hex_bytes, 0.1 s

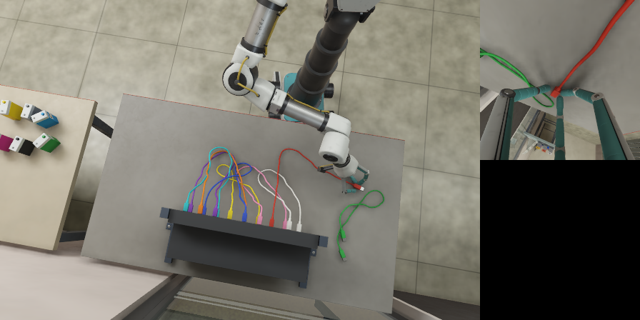R 441 1204 153, 52 81 -28, 44 2 90, 19, tips 0 -30 200, 7 4 199, -8 5 200. Base. Camera 1218, 0 98 20, 100 0 0

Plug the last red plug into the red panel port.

800800800800800800E9B8008468008008008008397E77E5800800800
